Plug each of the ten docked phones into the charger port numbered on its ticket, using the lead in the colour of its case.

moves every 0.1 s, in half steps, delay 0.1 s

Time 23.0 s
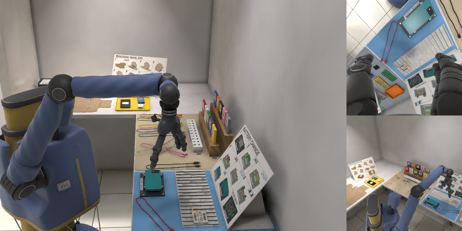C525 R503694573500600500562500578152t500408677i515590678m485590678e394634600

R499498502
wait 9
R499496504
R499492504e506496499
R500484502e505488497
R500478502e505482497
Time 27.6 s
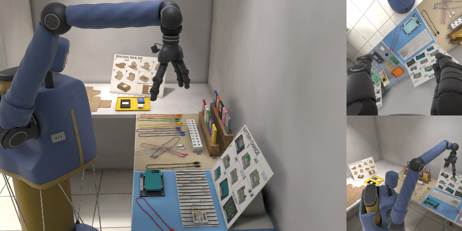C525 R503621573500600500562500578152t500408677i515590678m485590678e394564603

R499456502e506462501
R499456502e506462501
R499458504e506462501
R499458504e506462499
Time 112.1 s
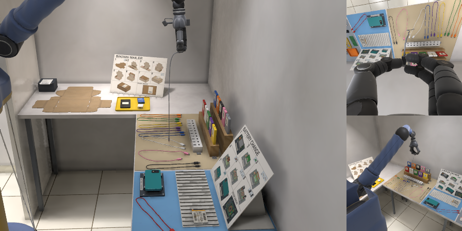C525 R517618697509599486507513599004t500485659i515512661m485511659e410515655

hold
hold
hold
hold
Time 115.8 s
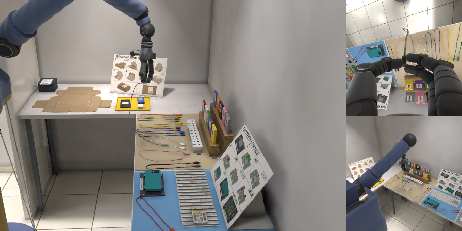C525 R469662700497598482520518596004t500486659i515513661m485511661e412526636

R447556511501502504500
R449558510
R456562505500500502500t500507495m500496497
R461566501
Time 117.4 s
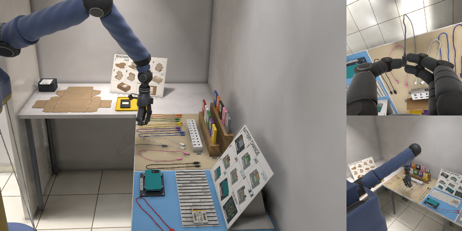C525 R469718689495600493525508596004t500486658i515513661m485512661e427552634

R552552495505500495500
R554550495507500494500
R555550497507500494500
R555550497507500494500e526556522
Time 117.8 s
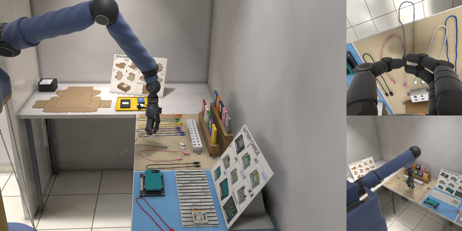C525 R480729688497600496525505597004t500486658i515513661m485512661e431561638

R555550497e527560526
R555548497503500497500t500507497i500491495m500495497
R552546502
R546542501
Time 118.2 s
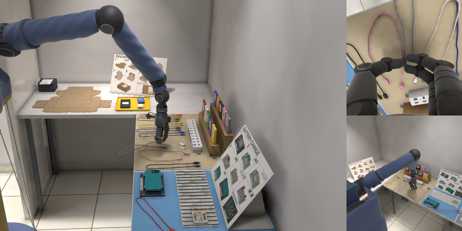C525 R493741688499600500525501597004t500486658i515513661m485512661e436571642

R535534502
R525522500
R515508501
hold
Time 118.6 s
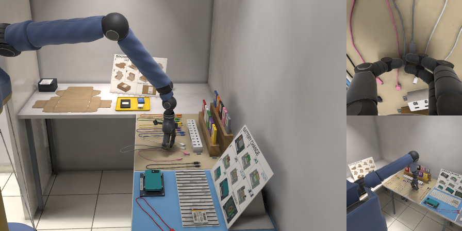C525 R503751688499600500525500597004t500486659i515513661m485511660e440579649

R498498499500500498500
hold
R500498500
R507500502500498498500
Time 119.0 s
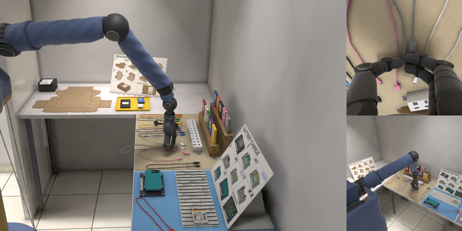C525 R504752688500600500525500597004t500486659i515513661m485511660e440579650

R513504503500496500500
R515506503500496500500
R517506502500496500500
R517506504500496500500
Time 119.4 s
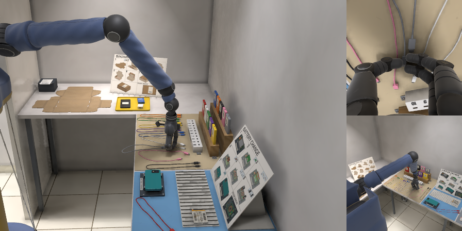C525 R506753689500600500523500597004t500486659i515513661m485511660e441581652

R515506504500496498500
R509506502
R500508500
Rt500508495i500492496m500497498
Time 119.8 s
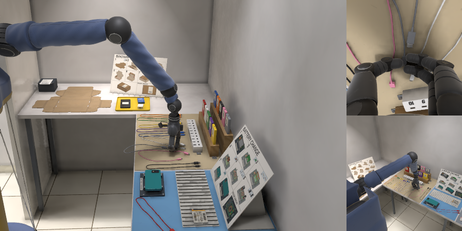C525 R510755690501600500521500598002t500486659i515513661m485508658e442583655

R498504500
R498502500
hold
hold
R498496500
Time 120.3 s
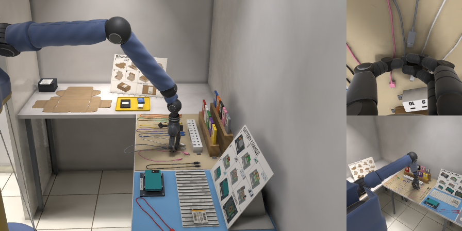C525 R510755689501600500521500598000t500486659i515513660m485505657e442584655

hold
hold
hold
R498496500
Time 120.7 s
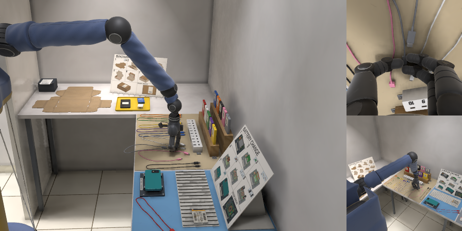C525 R510755690501600500521500598000t500487659i515514661m485505657e442583655

hold
hold
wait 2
Rt500504498i500495498
Rt500499500i500499500
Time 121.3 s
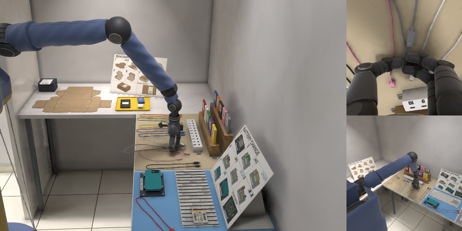C525 R510754690501600500521500598000t500487659i515514661m485505657e442583655

Rt500498500i500502500m500502500
Rt500497500i500503500m500503500
Rt500496500i500505500m500505500
Rt500493500i500507500m500512502
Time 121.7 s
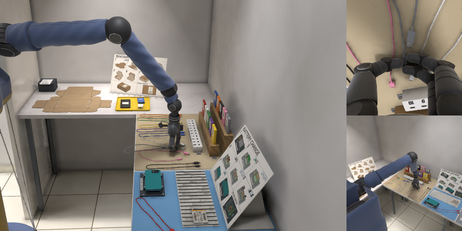C525 R510754690501600500521500598003t500485659i515515661m485507657e442583655

Ri500505500m500511503
Ri500502499m500509502
Rm500504502
Rm500502501
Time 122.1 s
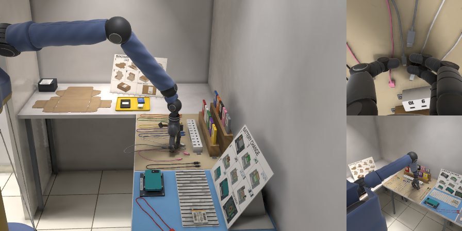C525 R510754690501600500521500598018t500479659i515521661m485517659e442583655

hold
Rm500501500
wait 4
R496490499
R496482499
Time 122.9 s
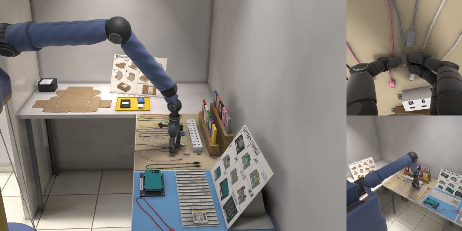C525 R510754690501600500521500598020t500478659i515520660m485520660e442583655

R499468502500504502500
R500454510500510502500
R508458533500526500500
R520478567500546500500
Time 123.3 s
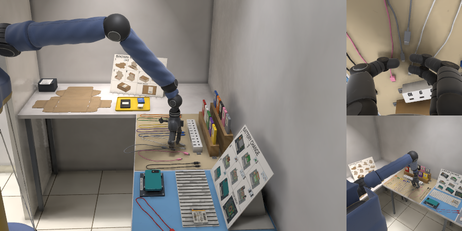C525 R511747691501600500527500596020t500478659i515520660m485520660e441580652

R527498586500550502500
R524510583499536502500
R516510556498520500500
R506502525
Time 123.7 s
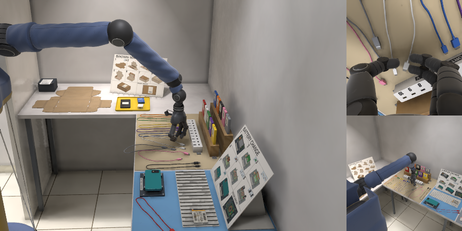C525 R516748708499600500554500584020t500478659i515520660m485520660e443587659

R498494500
hold
hold
R498498500500502500500
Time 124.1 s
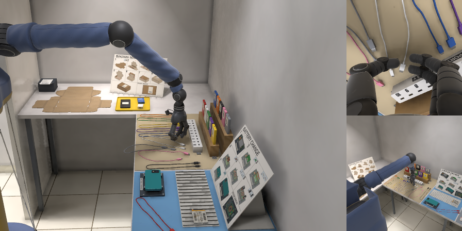C525 R516747710500600500556500583020t500478659i515520660m485520660e443589661

R500498500500502498500
R503498495491500490500
R503498489483502481500
R503500489480502476500
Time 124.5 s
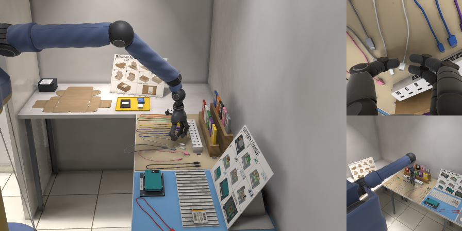C525 R517748709505600496556501583020t500478659i515520660m485520660e444589661

R505500488480502476500
R506500490480502476500
R505502488479502474500
R503504489477502475500
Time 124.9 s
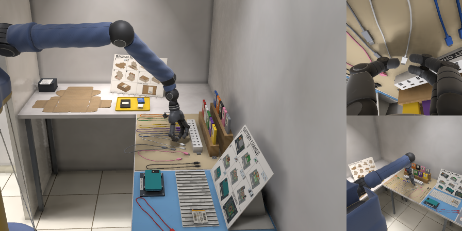C525 R519748706522596481558502581020t500478659i515520660m485520660e444589664

R506504490478502477500
R504510491480500478500
R502516493485500481500
R499518496491500488500
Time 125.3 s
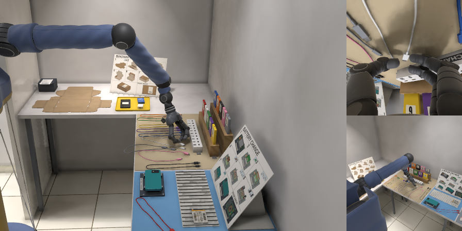C525 R521750704537587468559504580020t500478659i515520660m485520660e445593669

R498518499
R497514497
hold
R497502497
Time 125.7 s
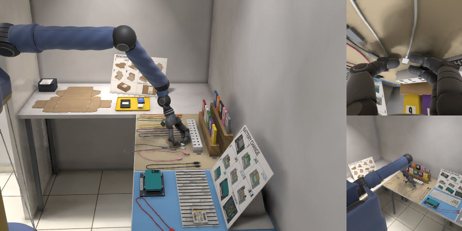C525 R522753704541585466560503580019t500478659i515519658m485520660e445596673

R497500497498500500500i500501503
Ri500502503
hold
hold
R497498497500500500500i500503503
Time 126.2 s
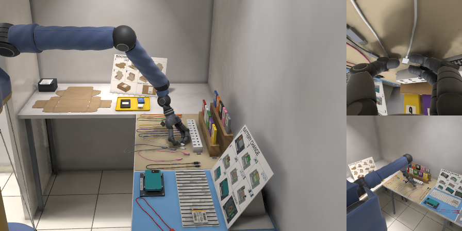C525 R522753704540585466560504580019t500478659i515519659m485520660e445596673

R491500496i500503504
R466500496
R441502496
R452502495
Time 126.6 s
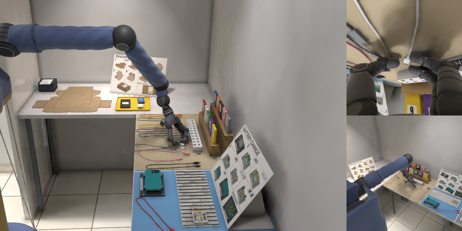C525 R519753704541585466560503580020t500478659i515521660m485520660e445595672

hold
hold
hold
R497494497510500516500i500501501
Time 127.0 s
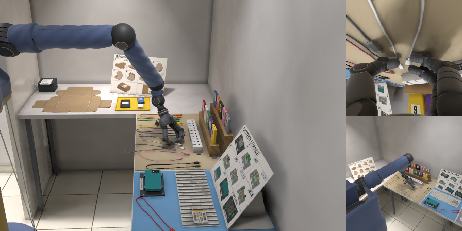C525 R514752703541585466560503580020t500478659i515521661m485520660e445594671

R497486497525500533500
R501482498535498543500
R500484500542498547500i500499499
R497486513537498541500
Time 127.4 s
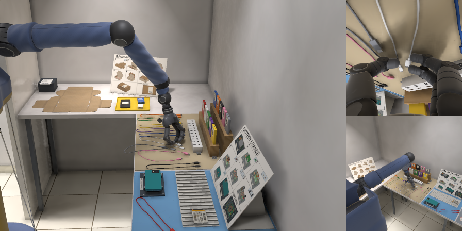C525 R513752703523595479559504581021t500478659i515522662m485520660e444588664

R494490526526496529500
R492494525516496517500i500499499
hold
hold
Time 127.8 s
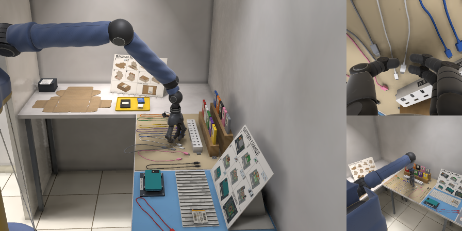C525 R512751708501600498557501582020t500478659i515521661m485520660e443587661

hold
hold
Rt500501500i500499500m500499500
R507502496502508500500
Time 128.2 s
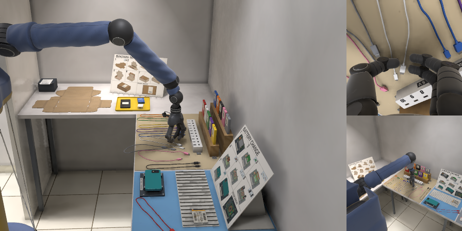C525 R512750708500600499557500582020t500478659i515521660m485520660e443587661

R518510489506522499500t500503498i500497499m500497499
R518516488506522499500t500501499i500499500m500499500
R507516494t500503498i500497499m500497499
R498514499t500500501i500499500m500499500
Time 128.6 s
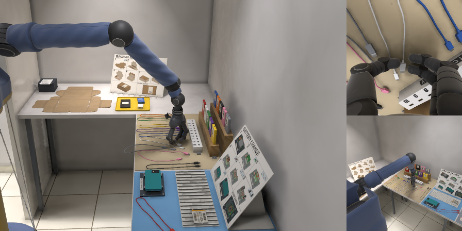C525 R515752707501600502565498576017t500480658i515519660m485519660e444589661

R496512499500500498500t500503499i500497499m500497499
R498508499t500499501i500501500m500501500
Rt500501500i500498500m500499500
Rt500499502i500501501m500501501
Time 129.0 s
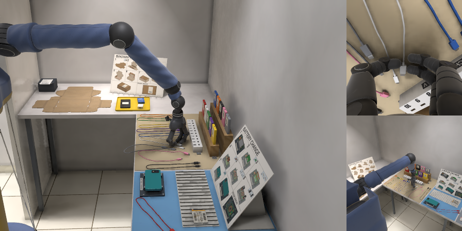C525 R515756707501600502566498575012t500482657i515517659m485517659e444590662

hold
Rt500498502
Rt500498503
Rt500499503i500500501m500500501
Rt500504502i500496501m500496501
Rt500504501i500495500
R498500500t500504500i500495500m500495500
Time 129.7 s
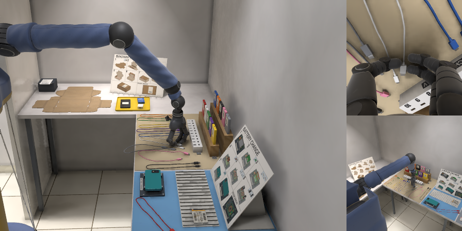C525 R515756706501600502566498575011t500483658i515516660m485517660e444591662

Rt500498500i500495500m500500499
R498500500i500495500
R496498501i500495500m500501500
Ri500495500
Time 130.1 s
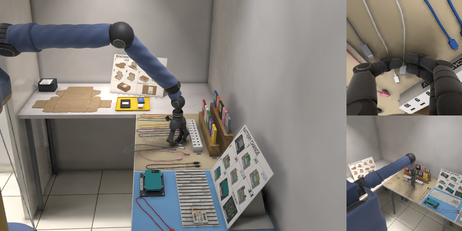C525 R515756707501600502566498575006t500484658i515510660m485515660e444590662

Ri500495500
Rt500501501i500500499m500499500
Rt500503499i500499499m500497499
R498498499t500506498i500498498m500495498
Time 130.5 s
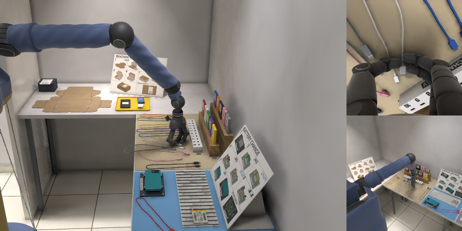C525 R515756707501600502566498575004t500483658i515505660m485516660e444590662

Rt500506497i500496498m500495498
Rt500503499i500497499
Rt500501500i500499500m500498499
R498498499
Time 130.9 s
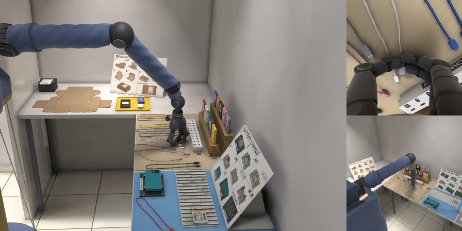C525 R515756707501600502566498575000t500487657i515504659m485513659e444590662

hold
hold
R498500500t500502500
hold
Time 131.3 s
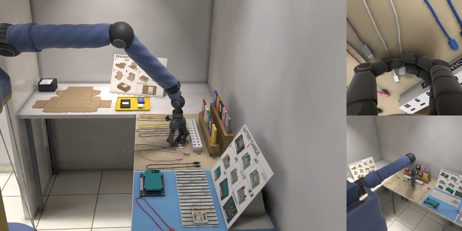C525 R515756707501600502566498575000t500487657i515504659m485514659e444590662

R498498499
hold
hold
R498486500m500497500
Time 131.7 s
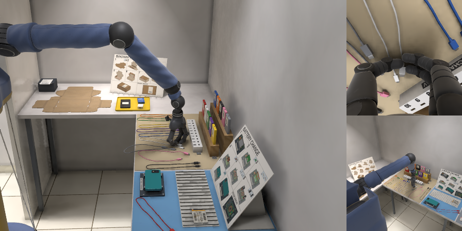C525 R515756707501600502566498575000t500487658i515504659m485514659e444590662

R498474500
R496462499501500498500t500502499i500498499
R496450499502500491500m500497499
R497440505505496470500e485448464
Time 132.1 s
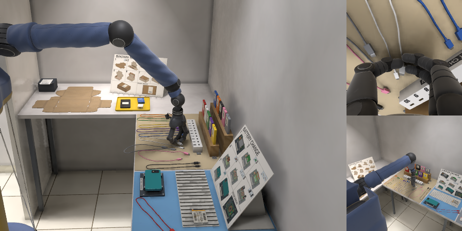C525 R515753707502600502566497575000t500487658i515504659m485513660e443587660

R495436514508492449500t500503499e477428454
R494444526508486438500t500504498i500497499m500496498
R497458540505478437500
R502476549497470437500t500505497i500496498m500495498
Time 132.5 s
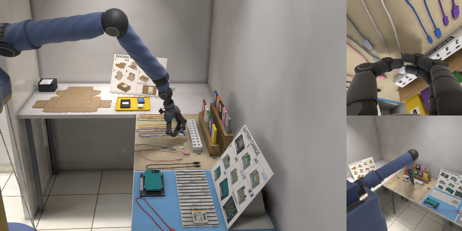C525 R516739710533594508557473578000t500487658i515503659m485513660e438573649

R504488550487464437500t500506497i500496498m500494498
R502494549478462442500t500507496i500496498m500494497
R501494545472462443500i500495498m500493497
R502494541464462447500t500507496
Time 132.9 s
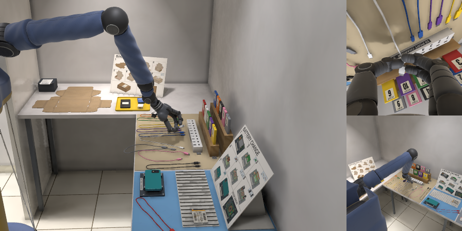C525 R517735721567572515519463591000t500487659i515502659m485512660e440574654

R501496537457462451500
R502496534452464454500t500508496
R502496533448468457500
R503496530445470460500
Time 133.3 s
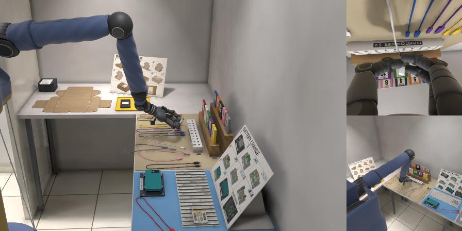C525 R518733730585550519483491598000t500487659i515502660m485512660e443581666

R503498528443472462500
R503498528440474463500
R502496526438478466500
R504496524437480468500
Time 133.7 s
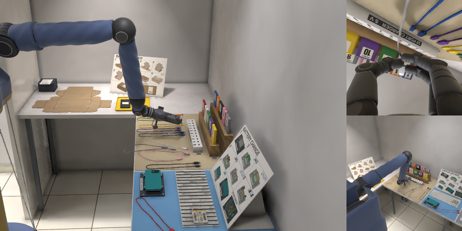C525 R520733737592533520467539586000t500488659i515502660m485513661e445589676

R501496522437482470500
R503494522438484472500
R501496522438484474500
R503494522439486476500
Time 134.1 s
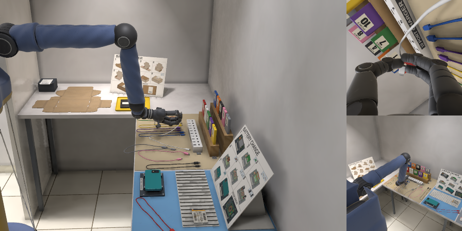C525 R521732742595522520470580553000t500488659i515502660m485513661e446596682

R501494520437488476500
R501494522435488477500
R503496520435490477500
R503494520435490477500
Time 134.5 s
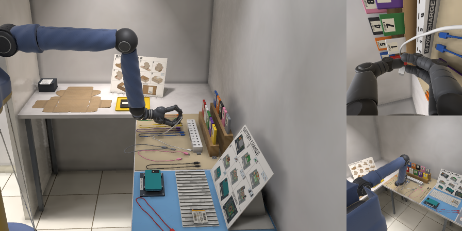C525 R521731747597515521484598506000t500488659i515502660m485513661e446603685

R503492520433492479500
R501494522431492480500
R501492522429492480500
R503494522429494480500
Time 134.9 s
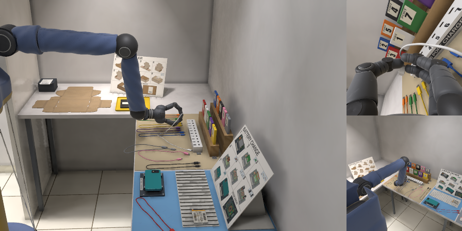C525 R523730753597510521500590456000t500488659i515502660m485513661e446609686

R505494521429494480500
R506494523430494482500
R506494523430494484500
R507496521430494484500
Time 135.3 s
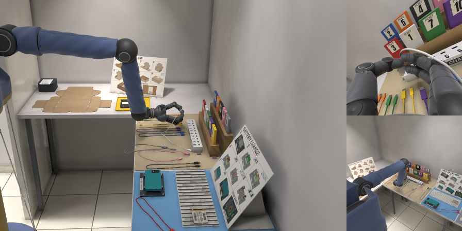C525 R524730758598507521514554417000t500488659i515502660m485513661e446615686

R511494522430496482500
R520498522435496485500
R536502520448496490500
R547506517463498492500
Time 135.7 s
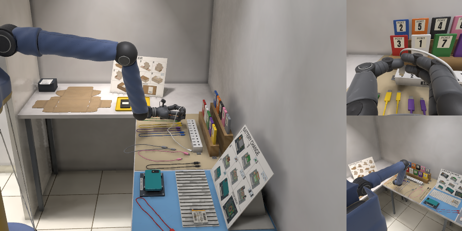C525 R528730763598505521520504402000t500488659i515502660m485513661e445618687

R552508510e497520511
R542506504
R527500502500498502500
hold
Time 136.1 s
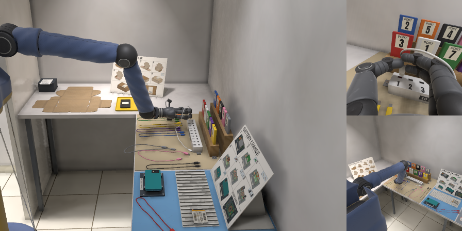C525 R538732766598504521521487403000t500488659i515501660m485513661e445621688

hold
Rt500505497i500498499m500495498
Rt500504498
hold
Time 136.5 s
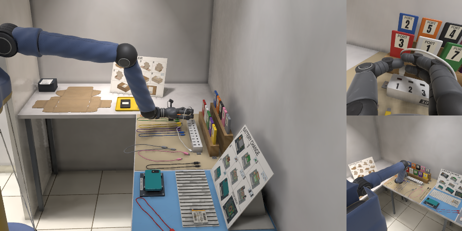C525 R539732766598505521522487403000t500488659i515502660m485513661e445621688

R498494500
hold
hold
hold
